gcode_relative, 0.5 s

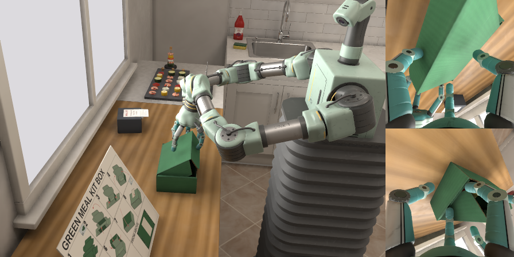R 547 -116 954, 0 53 -85, -2 85 53, 65, tips 0 -41 146, 35 20 146, -35 20 146. L 556 -2 1016, 20 1 -98, 45 89 10, 100, tips 0 56 147, 54 -31 147, -48 -28 147. Base. Camera 456 1244 1765, 4 -88 -48, -100 -8 5

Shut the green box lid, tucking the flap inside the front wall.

T1 G91 G1 X0.0 Y0.0 Z0.0 A0.0 B0.0 C0.0 S65.9
T2 G91 G1 X-8.2 Y-0.7 Z-30.4 A0.0 B0.4 C-0.1 S85.1
T2 M100 (index) -4.2 2.7 -0.4
